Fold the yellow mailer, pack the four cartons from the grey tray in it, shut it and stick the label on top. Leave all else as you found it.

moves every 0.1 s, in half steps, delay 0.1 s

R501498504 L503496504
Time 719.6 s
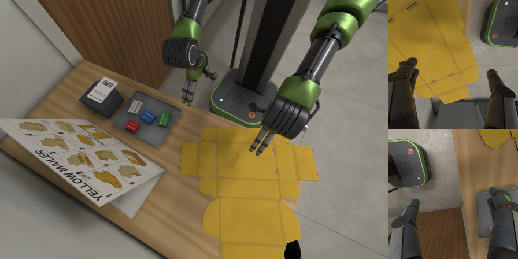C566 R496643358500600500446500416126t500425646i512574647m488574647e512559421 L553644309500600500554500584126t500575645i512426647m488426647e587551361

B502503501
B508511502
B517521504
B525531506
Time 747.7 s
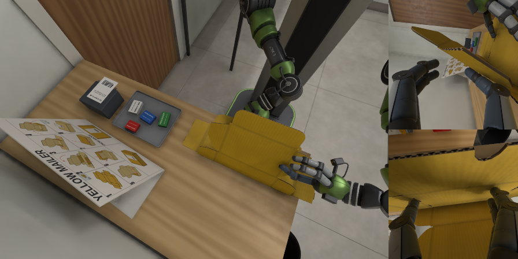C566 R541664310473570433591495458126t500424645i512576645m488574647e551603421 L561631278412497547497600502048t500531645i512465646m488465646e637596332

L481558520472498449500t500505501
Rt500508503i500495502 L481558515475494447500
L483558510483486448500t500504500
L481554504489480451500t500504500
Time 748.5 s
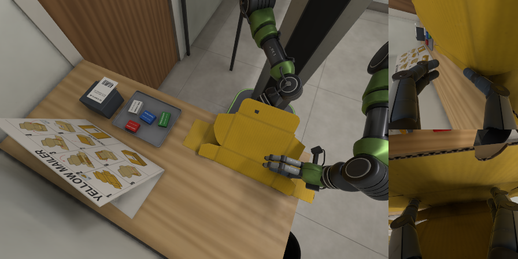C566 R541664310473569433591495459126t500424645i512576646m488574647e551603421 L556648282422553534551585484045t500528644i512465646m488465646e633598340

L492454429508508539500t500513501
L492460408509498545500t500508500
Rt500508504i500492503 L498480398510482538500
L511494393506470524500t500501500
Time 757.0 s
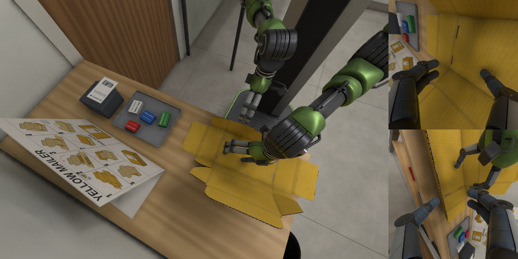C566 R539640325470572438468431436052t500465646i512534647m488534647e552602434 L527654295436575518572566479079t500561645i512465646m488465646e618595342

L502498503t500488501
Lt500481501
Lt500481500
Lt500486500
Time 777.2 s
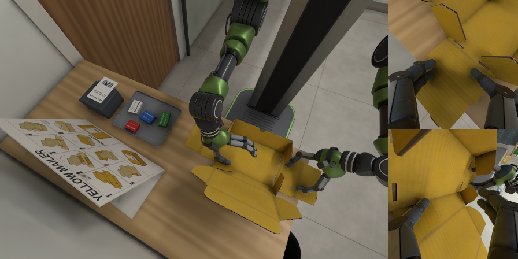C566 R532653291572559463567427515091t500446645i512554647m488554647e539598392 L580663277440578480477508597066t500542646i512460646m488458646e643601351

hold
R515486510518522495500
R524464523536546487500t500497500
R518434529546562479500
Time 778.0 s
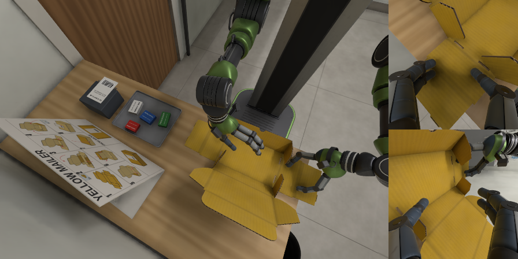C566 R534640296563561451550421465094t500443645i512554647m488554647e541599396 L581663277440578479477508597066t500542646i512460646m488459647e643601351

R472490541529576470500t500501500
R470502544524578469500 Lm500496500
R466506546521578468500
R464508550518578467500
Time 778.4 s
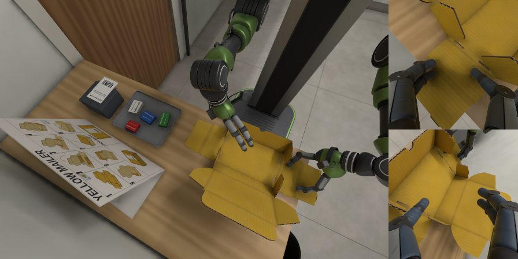C566 R529636303547561436510425435093t500444645i512554647m488554647e543601403 L581663277441578479477508597066t500542646i512460646m488459647e643601351

R464508550517578465500
R463510548514578463500
R463508545511578462500
R463508544509578463500 Lm500497501
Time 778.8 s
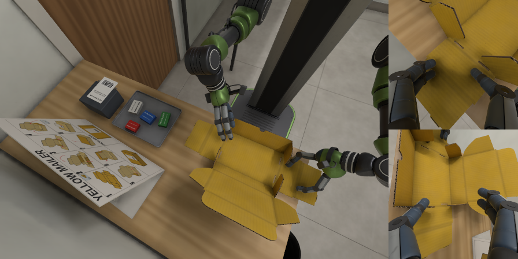C566 R522637312525561425462435434092t500444645i512554647m488554647e548602413 L581663277440578480477508597066t500542646i512460646m488459646e643601351

R465508540506578462500
R468508534504578461500
R472506524502576458500
R478506519500574454500 Lt500506500
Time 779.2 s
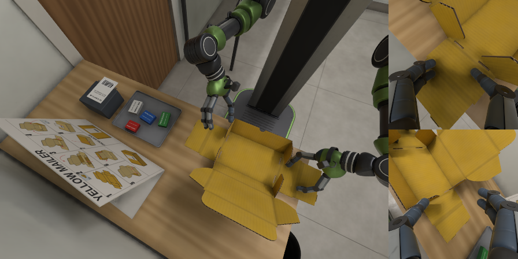C566 R515639319502561421421452461092t500444645i512554647m488554647e554602423 L581663277440578479477508597066t500542646i512460646m488459647e643601351

R480504513500570450500
R483504511500568447500
R484502509500566443500
R488502507499564441500
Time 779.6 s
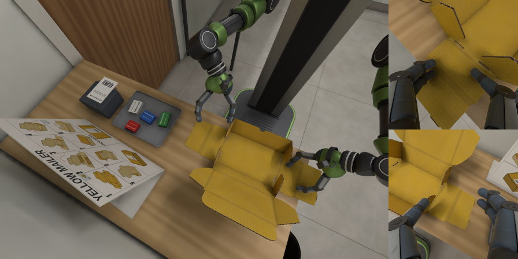C566 R510639322485564424402479502092t500444645i512554647m488554647e559602428 L580663277441578479477509597066t500542645i512460646m488459647e643601351

R488502507500562438500
R488502507499560436500 Lt500505501m500498500
R487502505499558436500
R485504502500554434500
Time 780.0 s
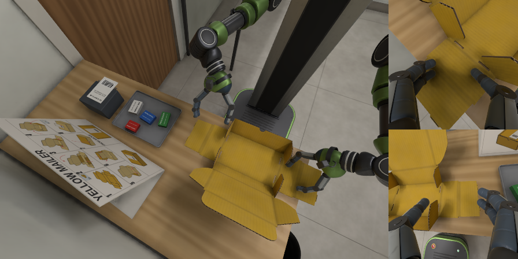C566 R508640324483570431410517540092t500444645i512554647m488554647e563601430 L580663277441578479477509597066t500542645i512460646m488459647e643601351

R484508500502548430500 Lt500505502
R482512496504540425500
R479516491505534422500
R477518488507528418500 Lm500499501
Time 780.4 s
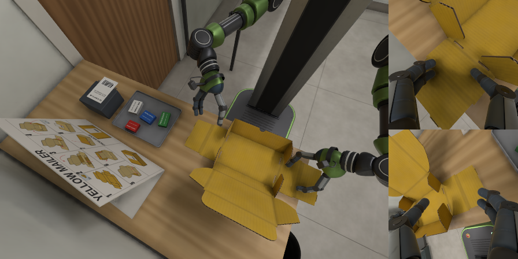C566 R506641325495577436441549564092t500444645i512554647m488554647e562601429 L580663277440578480477508597066t500542645i512460646m488458646e643601351

R478522485512526418500 Lt500506501
R479524482517524420500
R483526482525526422500
R489528481534528426500
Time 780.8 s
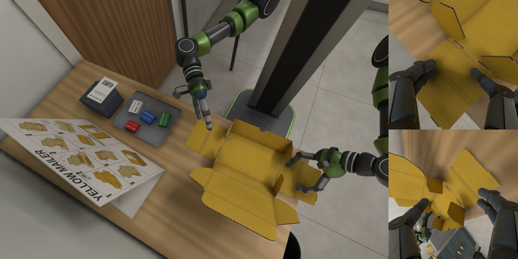C566 R502645323524576439484565575092t500444645i512554647m488554647e554603421 L581663277440578480477508597066t500542646i512460646m488458647e643601351

R496532480542528431500
R501534477547528433500
R505536476551526435500 Lm500499500
R510538476555526438500
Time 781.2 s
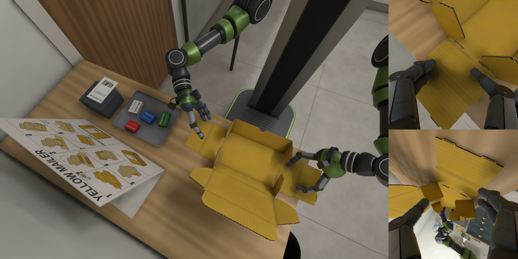C566 R502650320549572451523543587092t500444645i512554647m488554647e545602414 L581663277440578480477508597066t500542646i512460646m488458647e643601351

R512536477553522443500
R509526483538516461500
Lm500500501
R502504499507502496500
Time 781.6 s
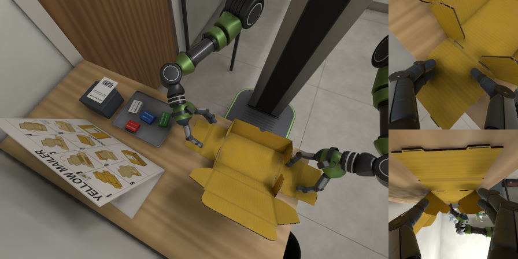C566 R504656316567564464544504590092t500444645i512554647m488554647e537601407 L581663277440578480477508597066t500542646i512460646m488459646e643601351

hold
hold
Ri500501500
Rt500492499i500508499m500508499
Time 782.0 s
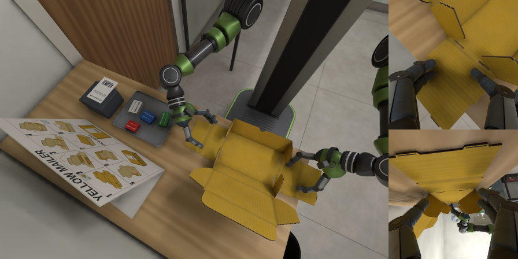C566 R504656316568564465545500589092t500444645i512554647m488554647e537600406 L581663277441578479477508597066t500542646i512460646m488459647e643601351

Rt500476495i500524495m500524495 Lt500505500
Rt500464489i500539488m500535490
Rt500461483i500539484m500540483
Rt500473485i500527485m500528485
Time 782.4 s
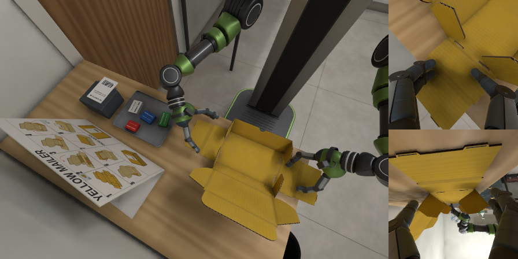C566 R504656316568564465545500589126t500417639i512583641m488581642e537600406 L581663277441578479477508597066t500543645i512460646m488459647e643601351

hold
Lt500504501
hold
R503504496
R517524489
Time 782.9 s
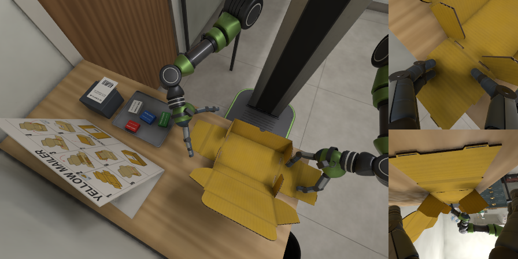C566 R504656316568564465545500589126t500397627i512600630m488602629e537600406 L581663277441578479477509597066t500543645i512460646m488459647e643601351

R531542478
R546548472 Lt500504502
R553538468
R554524470 Lm500500499
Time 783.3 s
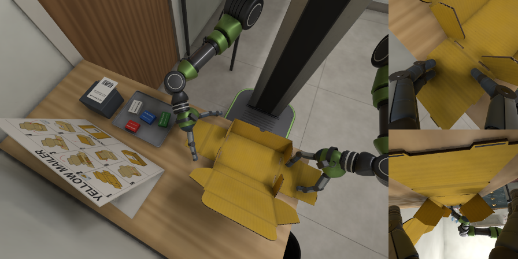C566 R508662313568564466545500589126t500397627i512600630m488602629e537600405 L580663277441578479477509597066t500542645i512460646m488459647e643601351

R553514473 Lm500501500
R550506475
R546502476 Lm500501500
R531502483 Lt500504501
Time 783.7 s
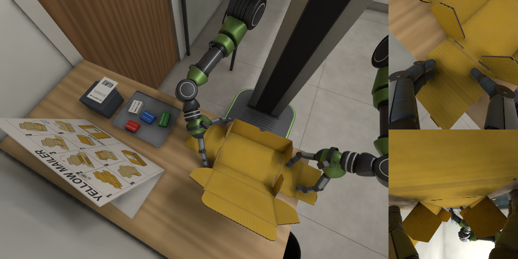C566 R518665308568564466545500589126t500397627i512600630m488602629e540601405 L581663277440578480477508597066t500542646i512460646m488458646e643601351

hold
hold
R502500499
Lm500501501
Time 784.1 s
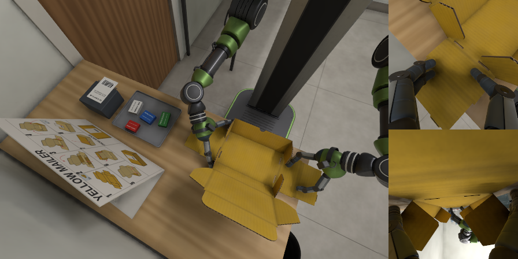C566 R522666306568564466545500589126t500397627i512600630m488603628e541601405 L581663277440578480477508597066t500542646i512460646m488458646e643601351

Rt500505503i500495503
R500498500t500505504i500494504
R499496498t500505503i500494503
R500494500500498500500t500506504i500495503 Lt500504500
R502492499500496500500t500499500i500495503 Lm500502500
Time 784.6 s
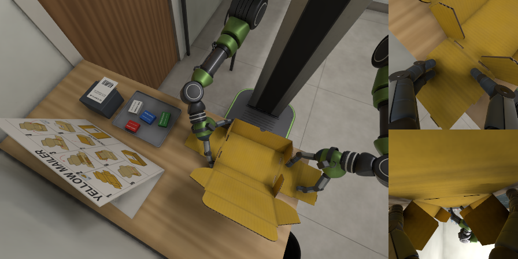C566 R522665306568564466545500589126t500401630i512595633m488603628e541601406 L581663277440578480477508597066t500542646i512460646m488458647e643601351

R503490501500494500500t500498499i500495504
R505488502500490500500
R504490500500488500500t500498498i500494504 Lm500502501
R503494498500488500500i500494504
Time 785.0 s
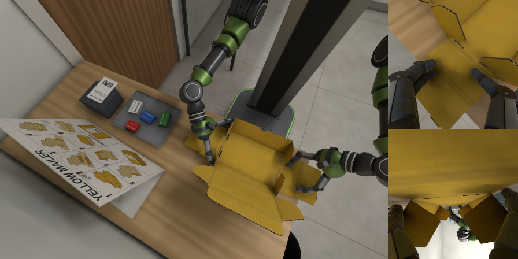C566 R522663307570564468542500591126t500400629i512589637m488603628e541601405 L580663277441578479477508597066t500543645i512460646m488459646e643601351

Ri500494504
Ri500495503
Ri500495503 Lt500503502
Ri500495503
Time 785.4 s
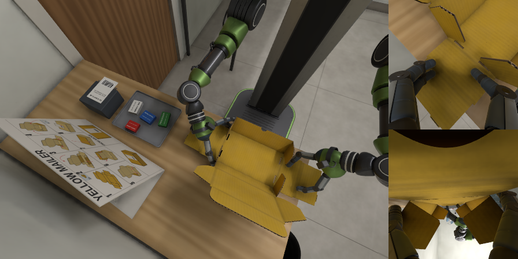C566 R522662307571564470538500592126t500399628i512583641m488602628e540601404 L580663277441578479477509597066t500543645i512460646m488459646e643601351

Ri500496503
Ri500496503
Ri500495503
Ri500493502
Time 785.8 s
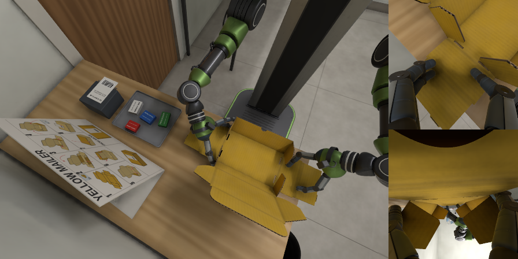C566 R522662307571564470538500592126t500399628i512578644m488602628e540601404 L581663277441578479477508597066t500542646i512460646m488458647e643601351

Rt500504504i500493503m500497503
Rt500516511i500484505m500488509
Rt500529517i500474507m500480514
Rt500532517i500469507m500478513 Lm500503500
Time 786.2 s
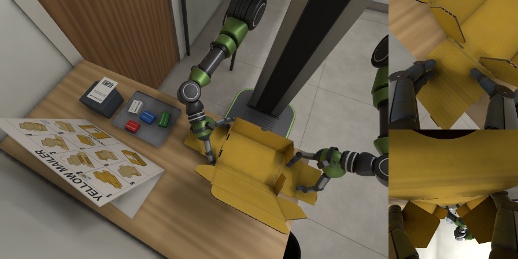C566 R522662307571564470538500592126t500400629i512574646m488599631e540601404 L581663277441578479477508597066t500542646i512460646m488458647e643601351

Rt500529513i500468505m500480509
Rt500535511i500460499m500474508
Ri500458499m500480505 Lt500504500
Ri500456499m500487503
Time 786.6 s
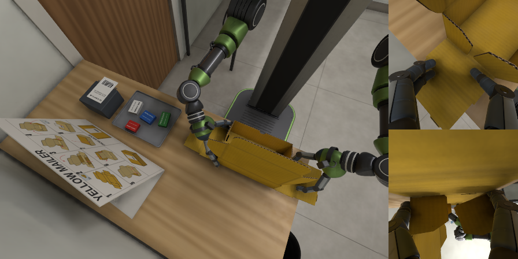C566 R522662307571564470539501592126t500414638i512569648m488578643e540601404 L581663277441578480477508597065t500542646i512460646m488458647e643601351

Ri500454500m500495501
Ri500453500m500498501 Lm500503501
R508502498507494508500
R510504497512494521500
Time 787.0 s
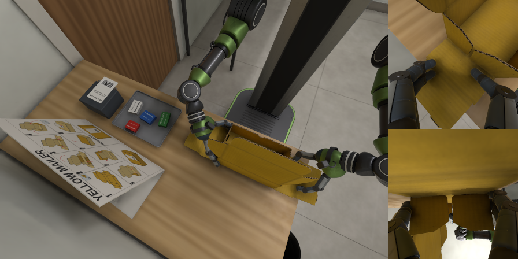C566 R522662307570564469539501592126t500416639i512569646m488571645e540601405 L581663277441578479477508597066t500542645i512460646m488459646e643601351

R510502497514494524500t500531510i500452500
Lt500504502
Lm500504501
Rt500530510i500451500m500497501
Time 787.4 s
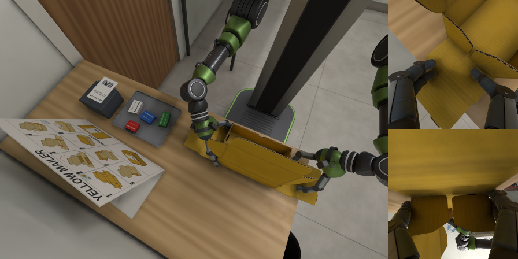C566 R522662307563573472540501592126t500415638i512568646m488572645e542601406 L581663277441578479477509597066t500542645i512460646m488459647e643601352

hold
Lm500504500
Rt500529510i500449500m500498501 Lt500504501
hold
L502510503495498498500
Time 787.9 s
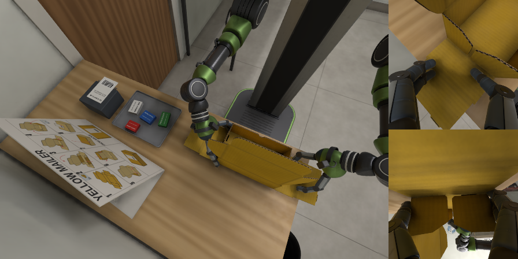C566 R522662307562573472540501592126t500415638i512568646m488572645e542601406 L581663277441578479477508597065t500542646i512460646m488459647e643601351

L504478503495492503500
Rt500528509i500448499m500499500 L509450504487482510500
L517428506473470517500t500502500m500500499
L522420515460464515500t500498499m500498500
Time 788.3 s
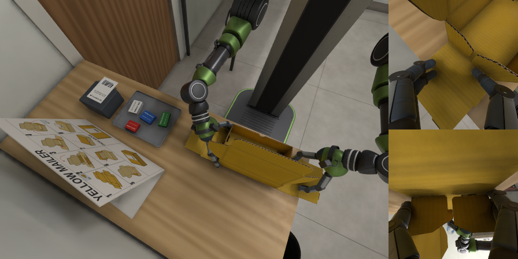C566 R522663306563573474538500592126t500415638i512568646m488572645e542601406 L581660276440576475472509596067t500545647i512460646m488462647e645602355

R501498506t500526509i500447499 L518416520452464508500t500497499m500497500
L499414519448474497500
L478420519445486487500
Ri500446499m500499500 L460428518444498478500
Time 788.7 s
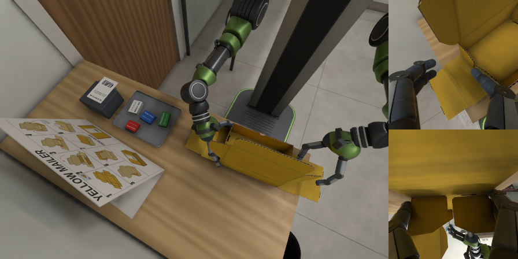C566 R523662307563573475537500593126t500415638i512568646m488572644e542601406 L584645278445562445453531582066t500543646i512460646m488460647e652602376

L448438522443506472500
L441440526444512469500
L436442529446514468500
Rt500525510 L431438529448514467500
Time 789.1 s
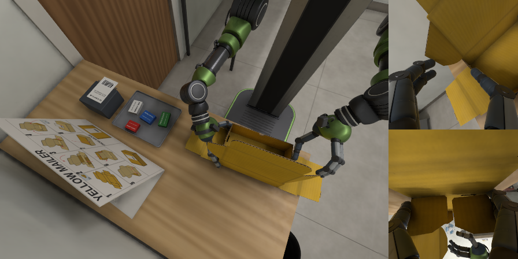C566 R522663306563573475537500593126t500415638i512567647m488572644e542601405 L575633281453548426462565566066t500543646i512459646m488459647e659601381

L426432527449514466500
L420426524452512463500
Rt500525510i500448499 L415422520455510456500
L415424508463506454500
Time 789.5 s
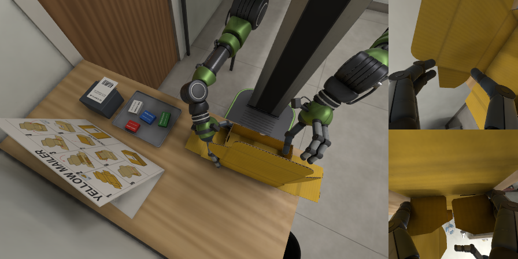C566 R523663306563573475537500593126t500413637i512566647m488572644e542601405 L562621286455533417484588544066t500543646i512459646m488459647e660601374

L421436489475504455500
L433456466491502464500
L448476444507502476500
L466500439513500486500
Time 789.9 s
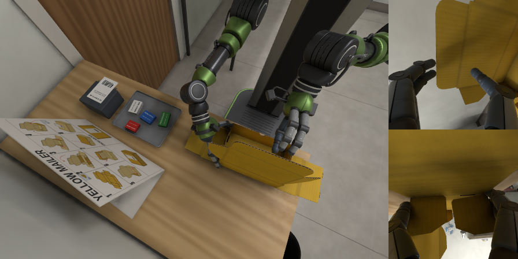C566 R522663306563573475537500593126t500413637i512566647m488572644e542601405 L548609284460529413510596527066t500543646i512459646m488459647e643602363

L478524448515500494500
Rt500524510i500450499 L489542467504500500500
L497550486491500505500
L501550493478500510500
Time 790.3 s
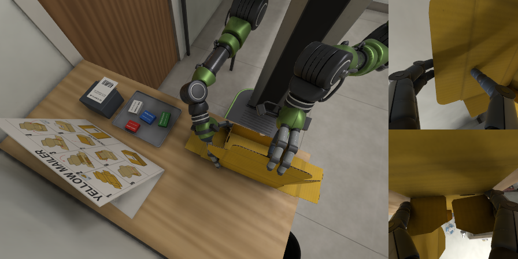C566 R522663306563573475537499593126t500413637i512564648m488572644e542601405 L542612275462538416516593534066t500542646i512459646m488459647e632601357

Rt500525510i500454499 L500546491468500516500
L496554484478500510500t500499500i500502501m500502500
L494564476509500495500t500494500i500509501m500509500
L491566468539500483500t500487498i500517500m500517500
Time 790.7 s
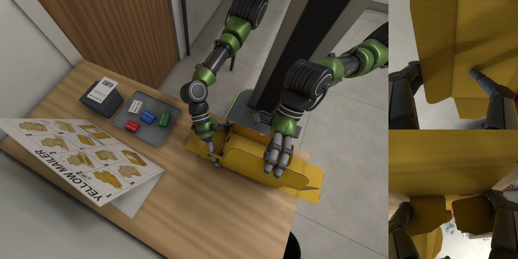C566 R523663307563573476538498593126t500412637i512563648m488572644e542601405 L541618273460522411509598520073t500541645i512450646m488451646e637602359

Rt500530512i500452497m500495503 L489558465554500477500t500478495i500526498m500525498
L487550464559500474500t500506500i500506500m500505500
Ri500454498 L489548467561500473500t500514502
L488548470562500472500
